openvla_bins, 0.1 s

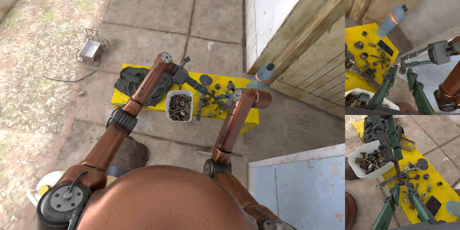R 258 -84 900, -31 -8 95, 48 -87 8, 20. L 169 -135 888, 83 49 28, -1 51 -86, 31. Camera 1421, 0 -36 -93

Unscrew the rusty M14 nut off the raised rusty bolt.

128 128 128 128 128 128 1 128 128 128 165 149 140 58
